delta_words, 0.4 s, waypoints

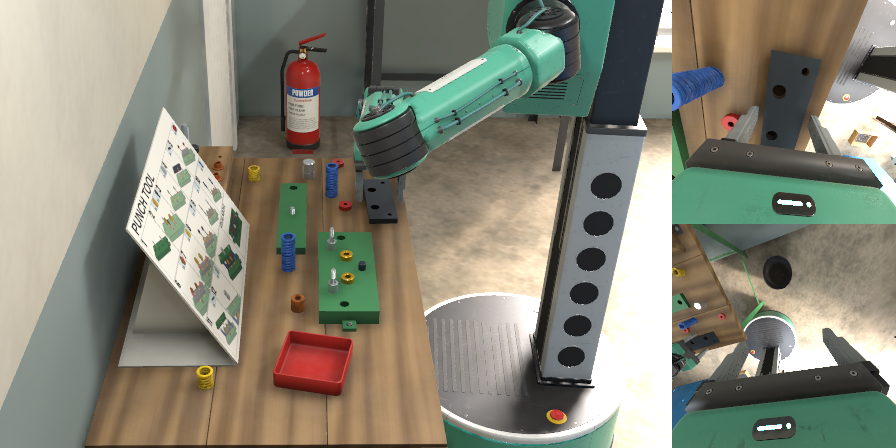R 30 627 2039, 0 100 0, 8 0 100, 110. L 110 942 1611, 1 100 0, 100 -1 6, 74. Base. Camera 962, 1 53 85, 100 -2 0

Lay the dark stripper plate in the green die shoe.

R right 0 tipaway 0 L down 6 tipaway 0 B500500500
